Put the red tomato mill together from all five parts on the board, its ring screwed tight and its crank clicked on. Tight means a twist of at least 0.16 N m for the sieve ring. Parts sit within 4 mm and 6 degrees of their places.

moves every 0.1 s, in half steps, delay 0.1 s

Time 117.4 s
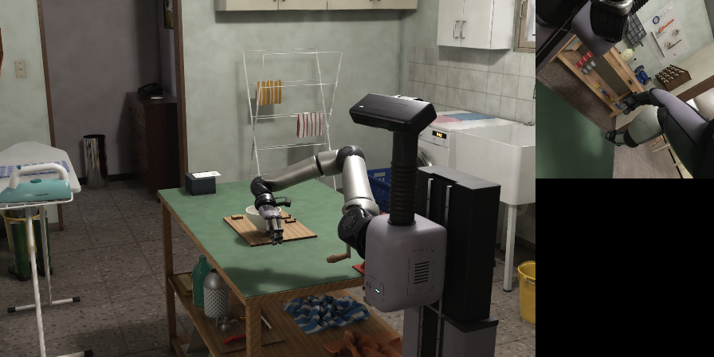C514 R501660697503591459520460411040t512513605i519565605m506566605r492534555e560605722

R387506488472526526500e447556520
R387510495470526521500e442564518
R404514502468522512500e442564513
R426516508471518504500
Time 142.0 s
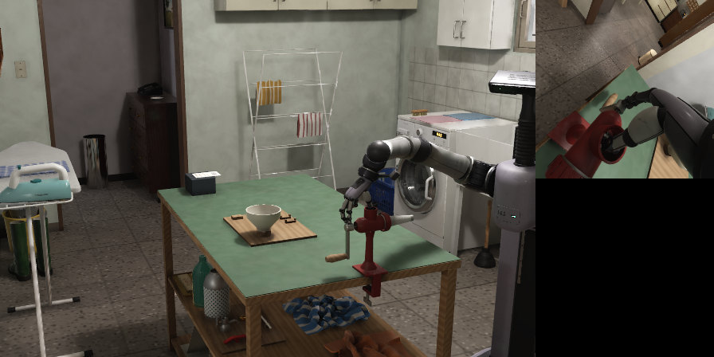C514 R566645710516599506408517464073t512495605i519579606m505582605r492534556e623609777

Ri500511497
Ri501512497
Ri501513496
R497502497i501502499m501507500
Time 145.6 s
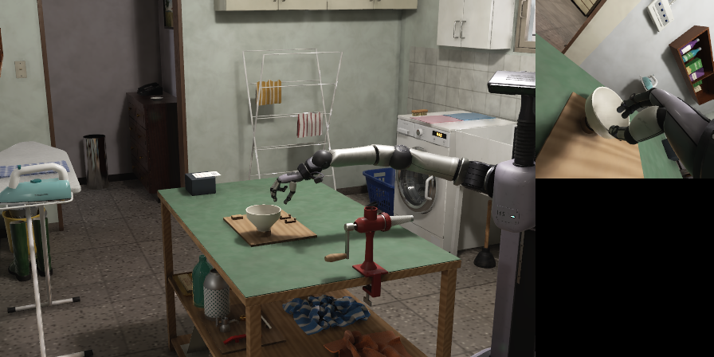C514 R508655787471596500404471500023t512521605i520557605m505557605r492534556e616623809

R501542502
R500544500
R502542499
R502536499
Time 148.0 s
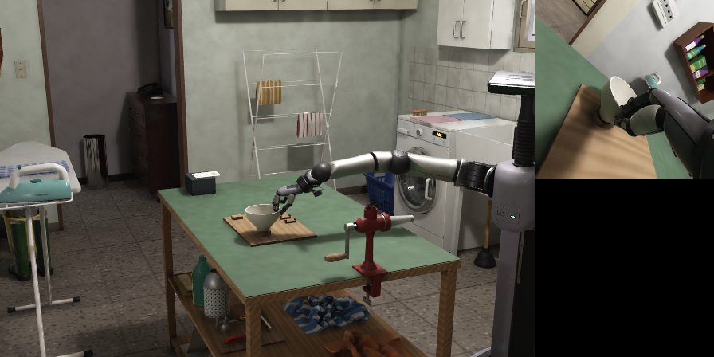C514 R508667787471596500404471500000t512536603i519545605m505545605r492534551e615628810

R506450495i495478488r500500498
R513440485500498500500
R530438464501494502500
R549438440502488504500r500501498
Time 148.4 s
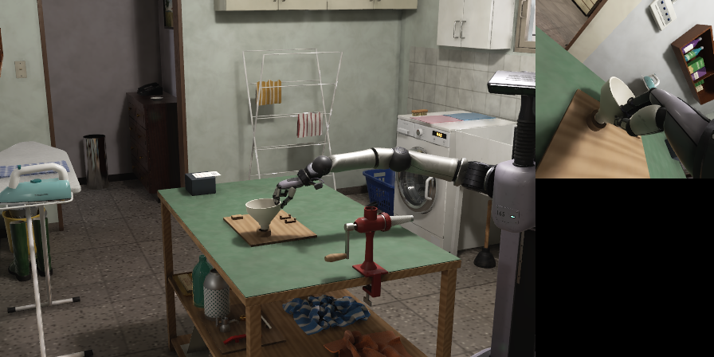C514 R509659786471596500404471500000t512536603i520545605m506545605r492534549e616625810

R566438419500482504500e519462542
R576440408500480504500e519468537
R582440405502478504500e518470529
R585440403503478505500t507536474r500501499e516470521
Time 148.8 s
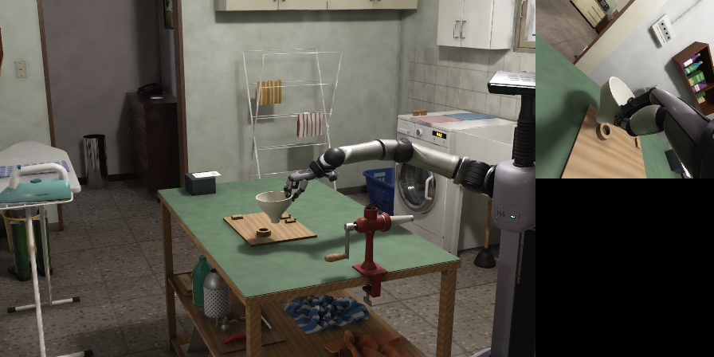C514 R519649772468595497406468490000t512536603i520545605m506545605r492535548e619618816

R589440406503478505500e516470515
R590438408502478504500e514472507
R591438410502478504500
R591436412502478504500
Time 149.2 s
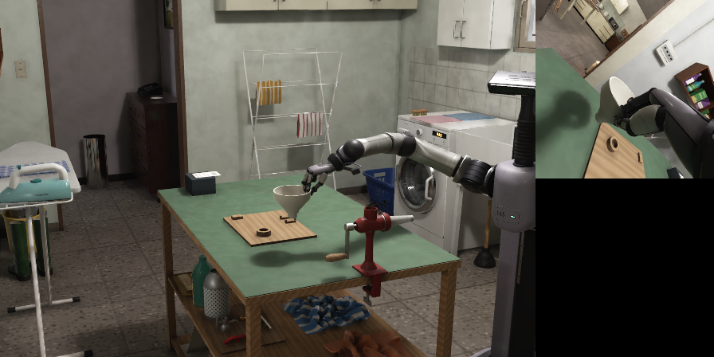C514 R534639756466594494409466477000t512536603i520545605m506545605r492536547e621613819

R596436416502478504500
R597436420501478502500
R602436424501478502500e513470494
R604436430501476502500e512472492
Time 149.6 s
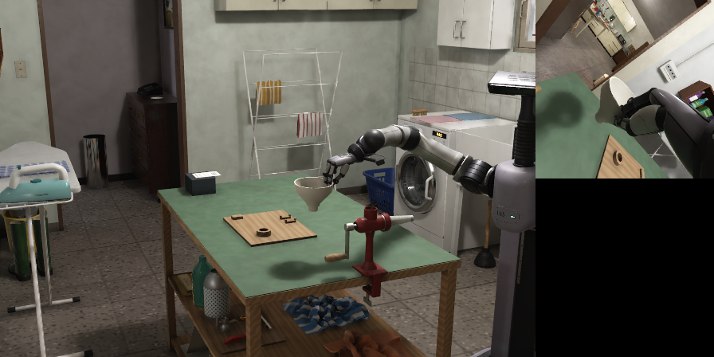C514 R550628741466593491413465465000t512536603i520545605m506545605r492536547e624607818

R607434435501476502500
R610436443500476500500
R615444449500476496500
R616460455499474494500
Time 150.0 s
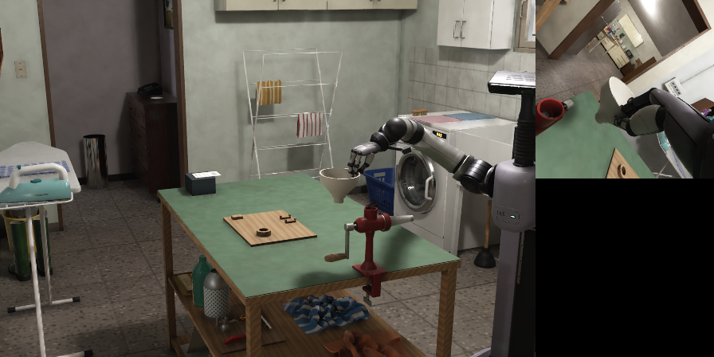C514 R568617730466593486419464453000t512536603i520545605m506545605r492536547e627601817

R603478461498476492500
R579498470497480493500e502500504
R552506478497488493500
hold
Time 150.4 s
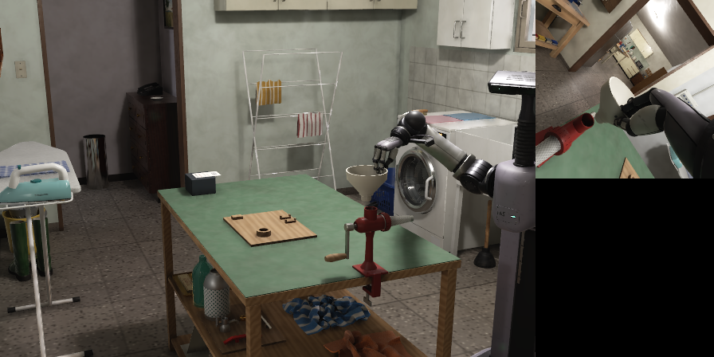C514 R585614723473594481425467443000t512536603i520545605m506545605r492536547e629598817

hold
R505498497500498500500
R504498498
hold
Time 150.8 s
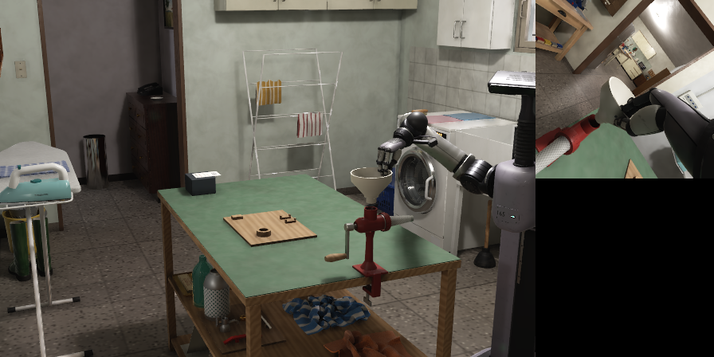C514 R587614722474595480425467442000t512536603i520545605m506545605r492536547e629599817

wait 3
R499500498
Rt507536475m498478485
hold
hold
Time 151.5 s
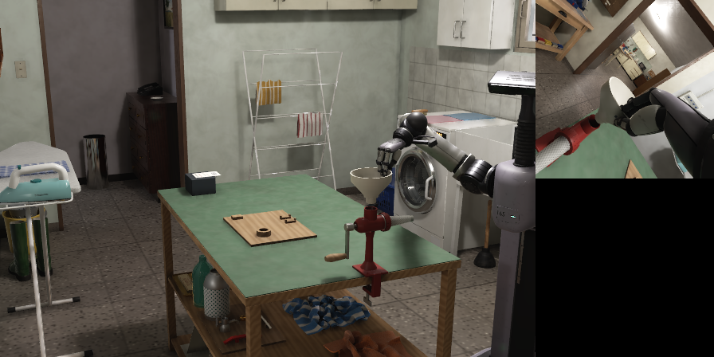C514 R587615722474595480425467442000t513536603i520545605m505545605r492536547e629599817

hold
R506508499499500503500
R509518500498500505500
R509524500498500505500
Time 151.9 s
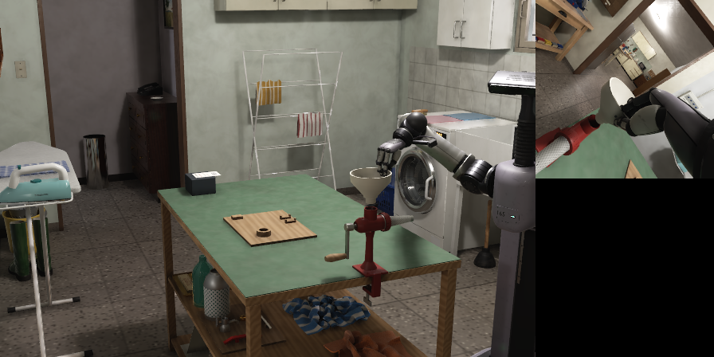C514 R587615722474594480425467442000t513536603i520545605m505545605r492536547e629599817

R509524500498500505500
R504526500
R504526498
R502526499
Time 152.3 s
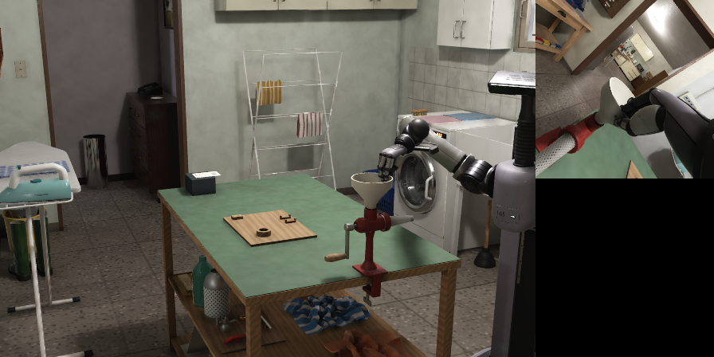C514 R588620722471593479426464442000t513536603i520545605m505545605r492536547e628600819

R502524499
R502516499
hold
hold
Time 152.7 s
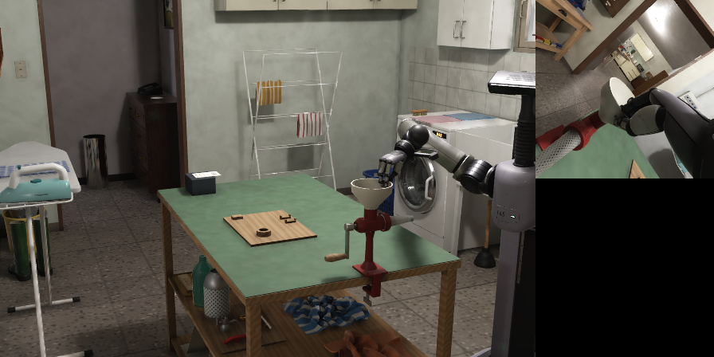C514 R588624722471593479427464442000t513536603i520545605m505545605r492536547e628602820

hold
Rt504529483i496482491m499483489
Rt501510496i499494498m500494497
Rt500499500i500501500m500501500
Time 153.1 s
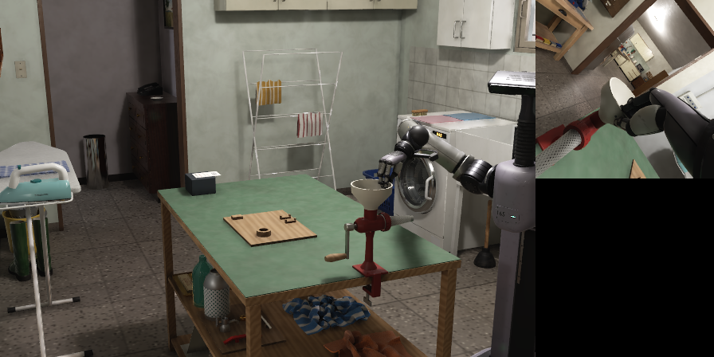C514 R588624722471593479427464442000t512536604i519545605m505545605r492536547e628602820

Rt500498500i500502500m500502500
R502500499t500498500i500503500m500503500
Rt500497500i500504500m500504500
Rt500490500i500509500m500509500r500499504
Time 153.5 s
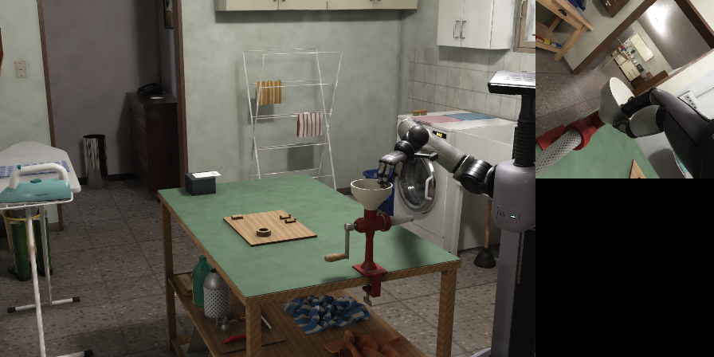C514 R588624722471593479427464442003t512533604i520548606m505548605r492536547e628602820

Rt500491500i500507500m500507500r500498505
Ri500504500r500498506
Rm500501500r500499505
R504496498t500497501i500502500m500503500
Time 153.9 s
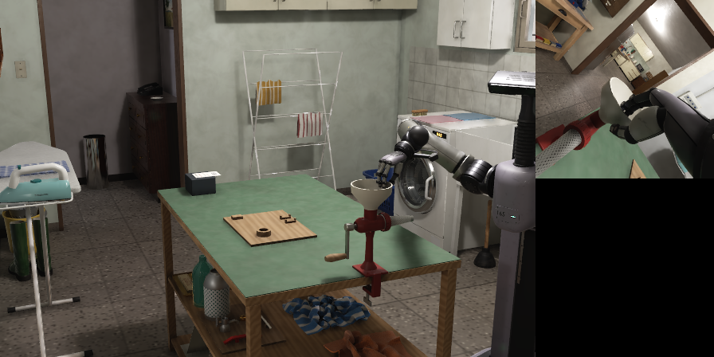C514 R588624722471593479427464442019t512524604i520555606m505555605r492534552e628602820

R504480498r500500502
R504462500m500502500
R512450503
R526446508
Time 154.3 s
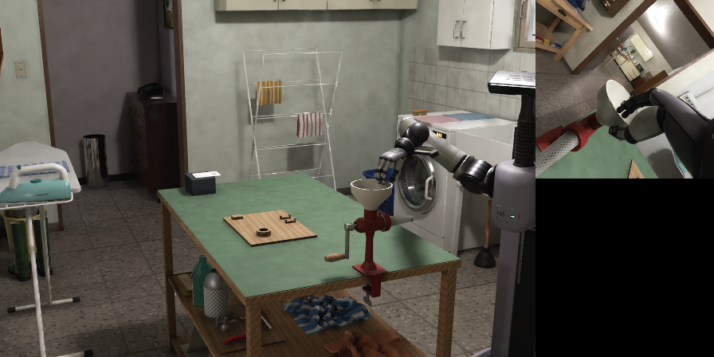C514 R588621722471593479426464442024t512521605i520557606m505558605r492534555e628601819

R550440519e515486513
R572436526
R580442529
R572452526
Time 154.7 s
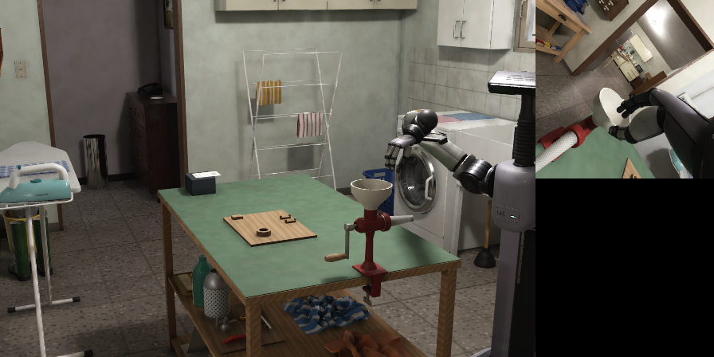C514 R596611726471593479427464442024t512521605i520557606m505558605r492534555e631598821

R548468518
hold
hold
hold
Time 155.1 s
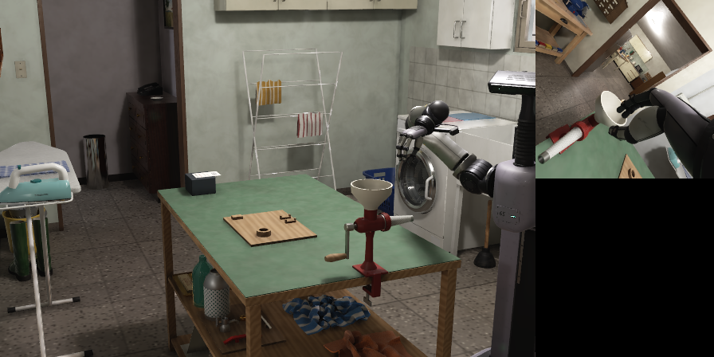C514 R604605729471593479427464442024t512521605i520557606m505558605r492534555e634596824

hold
hold
hold
hold
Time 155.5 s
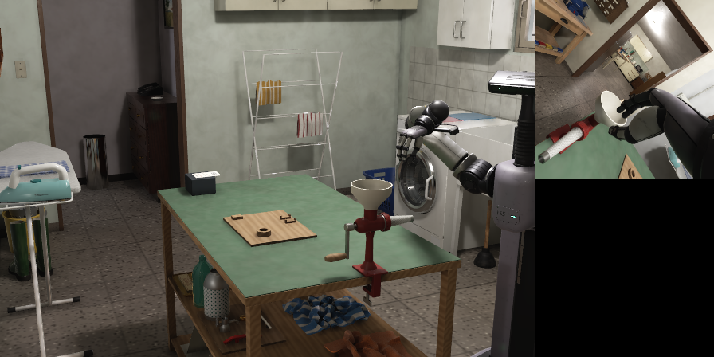C514 R604605729471593479427464442024t512521605i520557606m505558605r492534555e634596824

hold
hold
hold
hold
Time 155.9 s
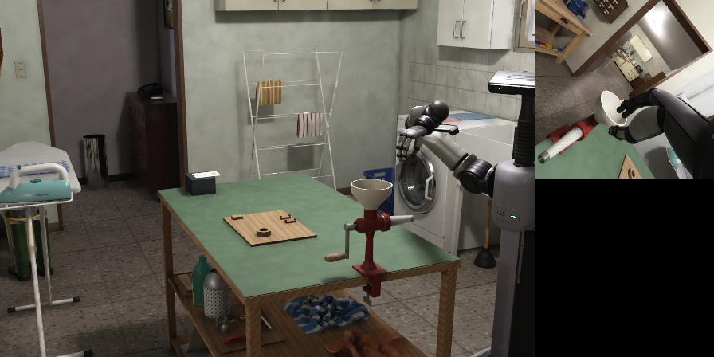C514 R604605729471593479427464442024t512521605i520557606m505558605r492534555e634596824

done
